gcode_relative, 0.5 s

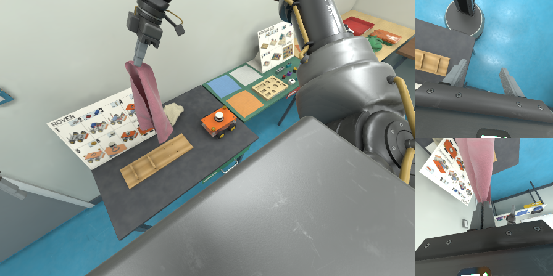R 605 -137 1333, 8 55 -83, -99 16 1, 2. L 491 360 1158, -41 -6 -91, -10 99 -2, 71. Base. Head -36 58. Camera 107 -40 1619, 43 -31 -84, -58 -81 0

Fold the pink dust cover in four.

T1 G91 G1 X-1.3 Y12.1 Z1.0 A0.6 B-0.3 C1.9 S0.0
T2 G91 G1 X2.7 Y-3.3 Z-4.9 A0.0 B1.4 C3.9 S70.8
